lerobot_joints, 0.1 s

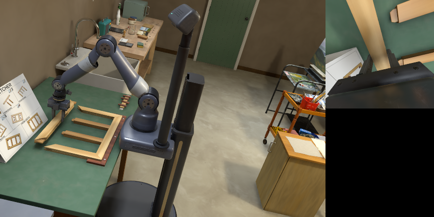R joints -6 51 83 0 47 96, 545 49 52, 0 0 -100, -100 1 0, 42. Torso joints 538. Base. Camera -11 1493 1002, -1 -89 -46, -98 -9 20
{"j1.pos": -5.7, "j2.pos": 50.5, "j3.pos": 82.7, "j4.pos": 0.1, "j5.pos": 46.6, "j6.pos": 96.1, "grip.pos": 38, "t1.pos": 537.8, "forward.pos": 0.0, "left.pos": 0.0, "turn_left.pos": 0.0}

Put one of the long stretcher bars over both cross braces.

{"j1.pos": -5.5, "j2.pos": 52.0, "j3.pos": 83.0, "j4.pos": 0.2, "j5.pos": 44.9, "j6.pos": 95.8, "grip.pos": 29, "t1.pos": 537.9, "forward.pos": 0.1, "left.pos": 0.0, "turn_left.pos": 0.0}
